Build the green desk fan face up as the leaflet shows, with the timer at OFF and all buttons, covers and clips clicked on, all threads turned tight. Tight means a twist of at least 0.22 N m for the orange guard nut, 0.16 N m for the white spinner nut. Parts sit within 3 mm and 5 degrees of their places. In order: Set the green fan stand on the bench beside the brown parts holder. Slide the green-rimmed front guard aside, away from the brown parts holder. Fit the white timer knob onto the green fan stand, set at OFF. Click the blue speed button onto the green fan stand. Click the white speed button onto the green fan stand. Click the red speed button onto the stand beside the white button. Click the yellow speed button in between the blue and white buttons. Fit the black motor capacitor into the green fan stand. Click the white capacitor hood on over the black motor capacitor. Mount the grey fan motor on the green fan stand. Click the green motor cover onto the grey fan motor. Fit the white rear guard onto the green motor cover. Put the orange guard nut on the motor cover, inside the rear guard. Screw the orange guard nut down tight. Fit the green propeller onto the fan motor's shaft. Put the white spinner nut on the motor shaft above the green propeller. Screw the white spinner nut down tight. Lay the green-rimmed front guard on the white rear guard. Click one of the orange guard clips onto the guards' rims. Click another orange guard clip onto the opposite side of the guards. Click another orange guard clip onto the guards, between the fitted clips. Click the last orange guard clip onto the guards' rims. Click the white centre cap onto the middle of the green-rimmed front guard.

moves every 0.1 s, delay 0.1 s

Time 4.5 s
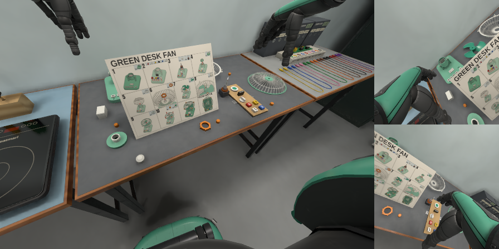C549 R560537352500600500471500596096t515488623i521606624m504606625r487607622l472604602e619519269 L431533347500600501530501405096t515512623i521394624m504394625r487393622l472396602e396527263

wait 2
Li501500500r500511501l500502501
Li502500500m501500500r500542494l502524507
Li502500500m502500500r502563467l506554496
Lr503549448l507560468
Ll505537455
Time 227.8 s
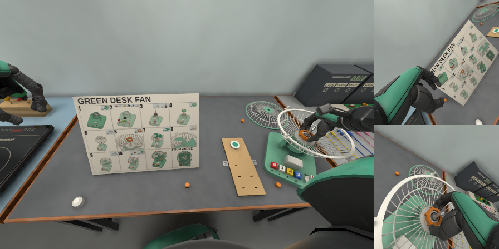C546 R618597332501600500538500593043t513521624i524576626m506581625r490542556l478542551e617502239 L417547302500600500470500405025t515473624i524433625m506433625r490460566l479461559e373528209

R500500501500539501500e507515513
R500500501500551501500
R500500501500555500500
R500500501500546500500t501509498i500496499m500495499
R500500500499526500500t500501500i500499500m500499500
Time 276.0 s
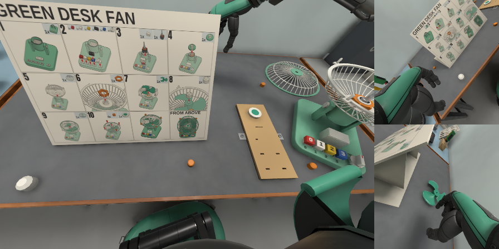C555 R521552365503599513402500522035t515512624i515581626m506544574r490540566l479539560e597518297 L392545247500600501472501404039t515480624i524426625m506426625r490460566l479461559e406518147

R451494521505490499500
R451498521504491500500
R451505520504492500500 L500500500
R453512519505492500500
R459525517505492500500
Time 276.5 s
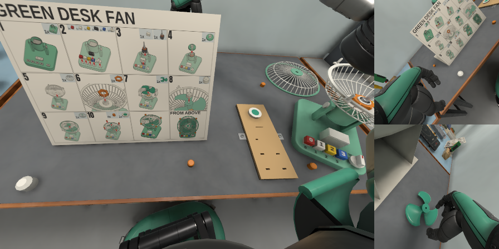C555 R498551375502598519400501506035t515512624i515581626m506544574r490540566l479539560e578516307 L391545246500600500472500404039t515480624i524426625m506426625r490460566l479461559e406518147

R467535515504493500500
R480543510504494501500
R490543506503495501500
R497533502
R499520500501499500500e500505500
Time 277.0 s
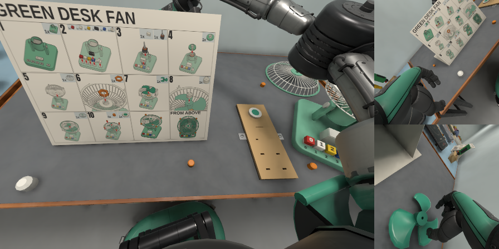C555 R483569381499597525400501494035t515512624i515581626m506544574r490540566l479539560e563524312 L391545246500600500472500404039t515480624i524426625m506426625r490460566l479461559e406518147

R501509500
hold
hold
hold
R500504501500501501500
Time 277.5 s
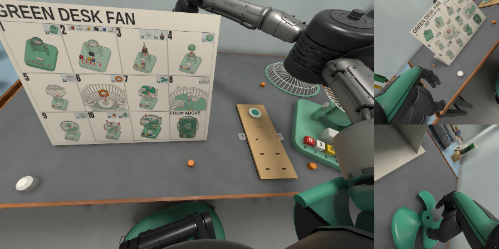C555 R483574382499597526400501493035t515512624i515581626m506544574r490540566l479539560e563526312 L391545246500600500472500404039t515480624i524426625m506426625r490460566l479461559e406518147

R500509502
R501513502
R500514501
R500515500
R500514500t500503500i500497500
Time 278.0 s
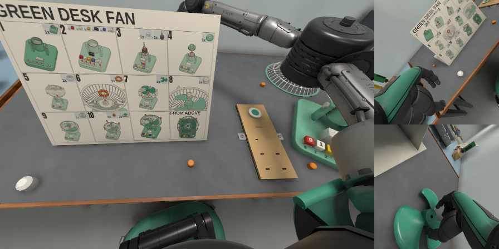C555 R483581382498597526400500494035t515512624i515581626m506544574r490540566l479539560e563529312 L391545246500600500472500404039t515480624i524426625m506426625r490460566l479461559e406518147

R501509500t500506500i500495500
R500504500
Rt500504500i500494500
Rt500504500i500494500
Rt500504500i500494500
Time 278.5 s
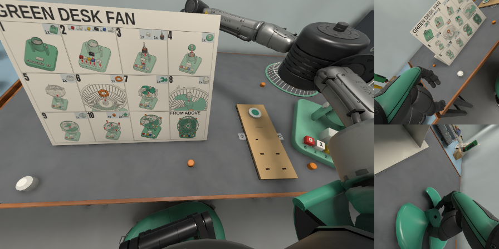C555 R483583382498597526400500494026t515518625i515575626m506544574r490540566l479539560e562530312 L391545246500600500472500404039t515480624i524426625m506426625r490460566l479461559e406518147

Rt500502499i500497499
Rt501507499i501492498m500500498r500500498l500500499
Rt501513498i501487497m500500497r500500497l501500497
R500495500t501515497i502486497m500500497r500500497
R500491500t501515497i502486497m500500497r500500497l501501497
R500491500t500510498i501490498m500500497r500500497l501500497
Rt500505499i500493499m500500497r500500497
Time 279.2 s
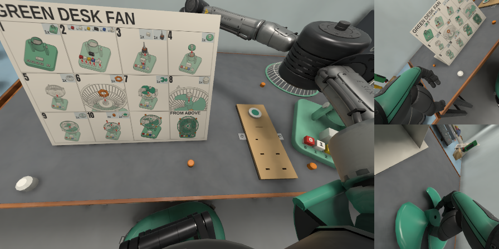C555 R483581382498597526400500494024t515520624i516573625m506544570r490540562l479539556e562529312 L391545246500600500472500404039t515480624i524426625m506426625r490460566l479461559e406518147

Rt500506499i500492499m500500497r500500497l500500498
Rt500509499i501491499m500500497r500500497l500501498
R503499500t500511498i501489498m500500497
R517494502500501500500t500513498i501487497m500500497r499501498l500501498
R534489505t500514498i501486497
